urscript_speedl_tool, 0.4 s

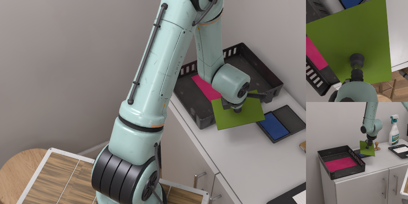R 233 937 726, 25 93 26, 6 25 -97, 0. Camera 1068, -3 77 63, 100 4 0

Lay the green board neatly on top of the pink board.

speedl(in_tool([0.005, -0.115, -0.028, 0.13, 0.01, 0.67]), a=5)
rq_move(255)
